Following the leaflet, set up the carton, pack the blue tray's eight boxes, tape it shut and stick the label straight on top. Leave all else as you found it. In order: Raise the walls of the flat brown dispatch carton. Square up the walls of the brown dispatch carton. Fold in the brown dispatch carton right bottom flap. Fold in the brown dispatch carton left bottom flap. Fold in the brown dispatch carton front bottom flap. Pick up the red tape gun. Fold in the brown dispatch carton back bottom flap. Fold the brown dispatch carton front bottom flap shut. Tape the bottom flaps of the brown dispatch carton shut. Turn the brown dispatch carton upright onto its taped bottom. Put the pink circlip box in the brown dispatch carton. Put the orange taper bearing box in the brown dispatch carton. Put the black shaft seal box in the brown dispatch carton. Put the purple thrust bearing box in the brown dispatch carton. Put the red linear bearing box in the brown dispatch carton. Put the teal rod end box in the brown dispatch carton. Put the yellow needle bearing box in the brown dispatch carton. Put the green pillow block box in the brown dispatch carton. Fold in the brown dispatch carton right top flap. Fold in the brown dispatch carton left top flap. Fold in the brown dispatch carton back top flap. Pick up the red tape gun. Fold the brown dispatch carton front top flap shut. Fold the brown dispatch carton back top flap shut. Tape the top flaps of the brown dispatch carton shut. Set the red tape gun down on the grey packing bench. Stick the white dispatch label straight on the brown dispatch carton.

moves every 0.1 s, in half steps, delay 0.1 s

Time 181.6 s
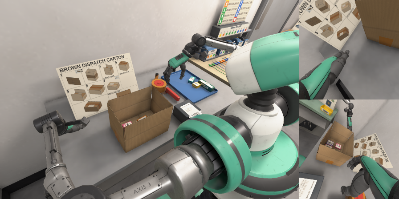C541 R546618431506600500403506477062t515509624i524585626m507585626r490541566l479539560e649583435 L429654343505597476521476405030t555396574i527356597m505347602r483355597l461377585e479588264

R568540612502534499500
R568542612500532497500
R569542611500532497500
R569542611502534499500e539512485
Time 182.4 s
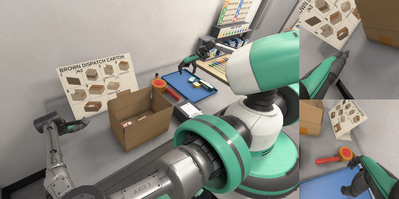C541 R573634475507600497403507523062t515509624i524585626m507585626r490541566l479539560e666590430 L429653343505597476521476405030t555396574i527356597m505347602r483355597l461377585e479588264

R569542611502532499500
R565548609502532499500
R562564601502530499500
R550566580502522499500
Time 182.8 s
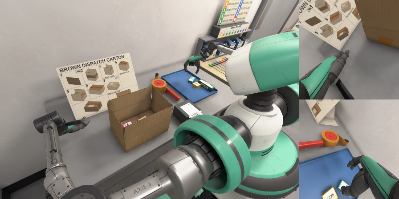C541 R588644498506600495411508545062t515509624i524585626m507585626r490541566l479539560e665592430 L429654343505597476521476405030t555396574i527356597m505347602r483355597l461377585e479588264

R531558549503512500500
R513538523503506500500
R502518506
hold
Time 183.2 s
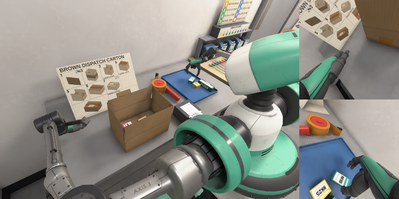C541 R594655507506600495415508553062t515509624i524585626m507585626r490541566l479539560e662596431 L429654343505597476521476405030t555396574i527356597m505347602r483355597l461377585e479588264

hold
hold
hold
R502530503
R504560505500498500500
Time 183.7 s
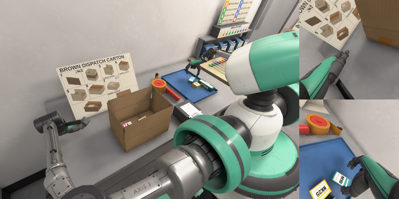C541 R594655507506600496415507553062t515509624i524585626m507585626r490541566l479539560e662596431 L429654343505597476521476405030t555396574i527356597m505347602r483355597l461377585e479588264

R504566502e488516504
R500548500
R500528500
R502516499
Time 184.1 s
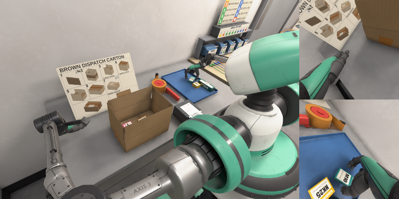C541 R594667508506600495415508552062t515509624i524585626m507585626r490541566l479539560e660599432 L429654343505597476521476405030t555396574i527356597m505347602r483355597l461377585e479588264

hold
hold
Rt500504500i500499500m500497500
Rt500506500i500497500m500495500
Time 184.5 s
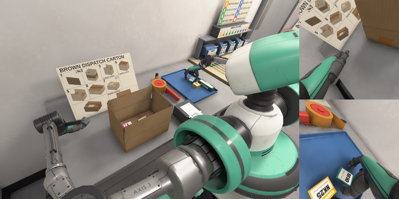C541 R594668508506600496415507552061t515509624i524585626m507585625r490541566l479539560e660600432 L429654342505597476521476405030t555396574i527356597m505347602r483355597l461377585e479588264

hold
Rt500505500i500497500m500495500
Rt500504500i500496500m500495500
Rm500495500
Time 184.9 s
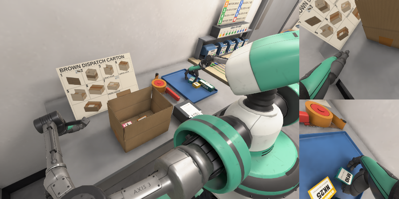C541 R594668508506600496415507552052t515515624i524584626m506579625r490541566l479539560e660600432 L429654343505597476521476405030t555396574i527356597m505347602r483355597l461377585e479588264

Rt500504500i500496500m500495500
Ri500495500m500495500
Rt500504500m500495500
Rt500504500i499494500m500495500
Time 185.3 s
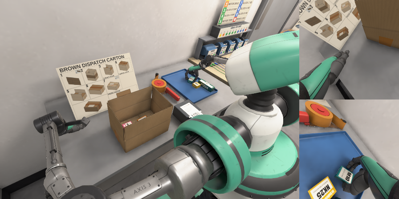C541 R594668508506600496415507552043t515518624i524579626m506573625r490541566l479539560e660600432 L429654343505597476521476405030t555396574i527356597m505347602r483355597l461377585e479588264

Rt500504500i499494500m500495500
Rt500499500i500493500m500495500
R500498500i500493500m500499500
R500488500i500493500
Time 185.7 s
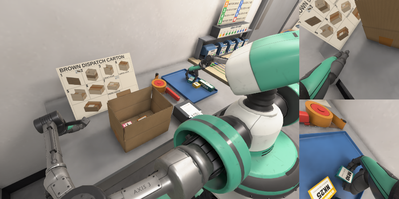C541 R594669508506600496415507552036t515519625i524572626m506569626r490541566l479539560e660600432 L429654343505597476521476405030t555396574i527356597m505347602r483355597l461377585e479588264

R500474500i500493500
R500454500i500493500
R500444500t501507499i500497499m500497499l500500499
R500460500t501515498i499494498m500492498r500500498l501501498
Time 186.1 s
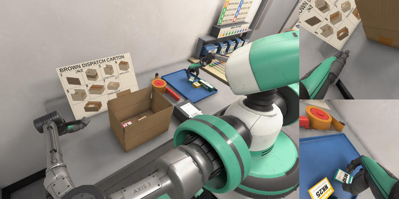C541 R594662508506600496415507552033t515519624i524564626m506569626r490541566l478539560e661599432 L429654343505597476521476405030t555396574i527356597m505347602r483355597l461377585e479588264

R499486498t502521495i499492497m499489496r500500497l501500497
Rt500501500i500496500m500497500r500500501l500500501
Rt499498502m500498502
R499496498i501500502
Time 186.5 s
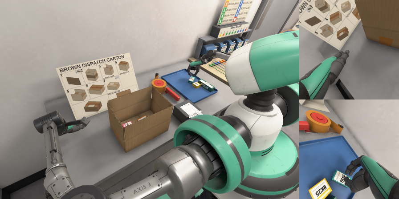C541 R594659508506600496415508552012t516532622i523558624m506560624r490540565l479539559e661597432 L429654343505597476521476405030t555396574i527356597m505347602r483355597l461377585e479588264

R486460486500496500500t499501501i500497501m500496501
R471416467500490500500t500505500i500495500m500495500
R450404443500482500500t500506500i500494500m500494500e510468497
R433422421500476500500t500505500i500495500m500494500e506472498
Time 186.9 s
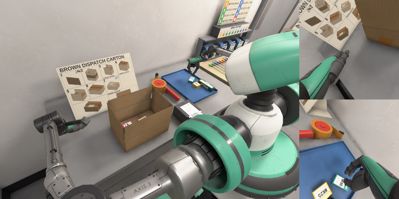C541 R590648503506600496412507548008t515533624i524555626m506556626r490541566l478539560e663595431 L429654343505597476521476405030t555396574i527356597m505347602r483355597l461377585e479588264

R421442407499470498500t500505500m500495500e496480501
R419452403499468498500t500505500e488486504
R416456403498468501500t500505500e479488509
R416458403498468501500t500505500e473490511
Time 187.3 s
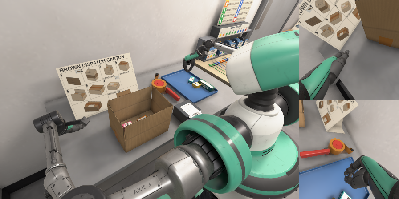C541 R574636484508600498404508528000t515539624i524551626m506551626r490541566l478539560e663590431 L429654343505597476521476405030t555396574i527356597m505347602r483355597l461377585e479588264

R416456403498468501500t500505498i499497498m500497498l501500499e463484514
R416456403498468501500t501511496i498494498m500494497r500500497l501501498
R418456402497468500500t502517493i498491496m499492495l501500497
R418456402498468501500t502519492i498490496m499491495r500500497l501500497
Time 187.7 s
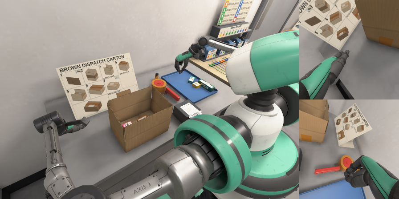C541 R557627464507600499400507505000t515542624i523550626m507549625r490541564l479539558e656587434 L429654343505597476521476405030t555396574i527356597m505347602r483355597l461377585e479588264

R418458402500468500500r500500497l500500497
R417458405500470500500r500500497e429476510
R417458405498470501500r500500497l500500498e424476507
R416460403498470501500r500500497l500501498e417476502
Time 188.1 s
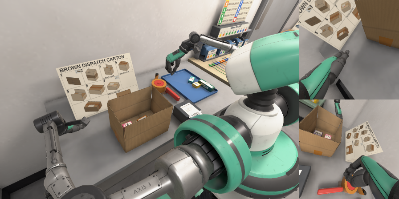C541 R539618444508600501402508483000t516543623i525549625m508549624r490540561l479539555e642584436 L429654343505597476521476405030t555396574i527356597m505347602r483355597l461377585e479588264

R416470400500474500500l501501498e414480497
R415478399500476500500r500501497l500501498e411482491
R414488397498480501500l500501498e409486485
R412494398500482503500e407490479
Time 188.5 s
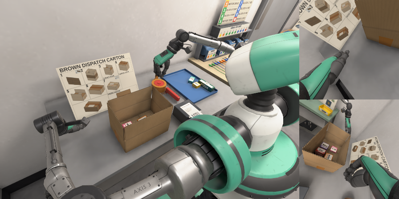C541 R521612423508600502407508464000t516543623i525549625m508549624r490541558l479541552e624579436 L429654343505597476521476405030t555396574i527356597m505347602r483355597l461377585e479588264

R412498398500484503500r499501499l500501499e405488470
R415500399500486500500
R414496397501486502500r500502499
R414502397500484503500
